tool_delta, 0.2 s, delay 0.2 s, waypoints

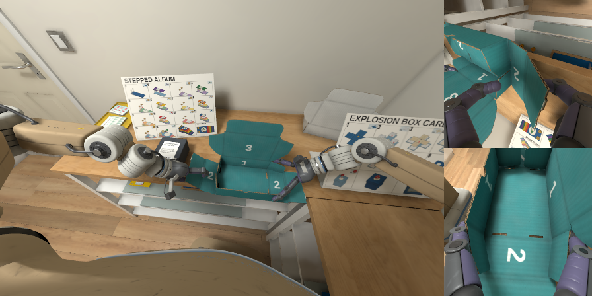R 196 522 280, -77 63 5, 7 1 100, 126, tips 0 -81 143, 0 83 142. L -86 500 271, 55 80 23, -83 55 5, 48, tips 0 33 131, 0 -31 130. Base. Head 12 50. Camera 574, 0 77 64, 100 0 0

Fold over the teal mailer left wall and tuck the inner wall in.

R499499502500500499500t500505503i500491504 L462405509507487498499t500499500i500500500 B500500500
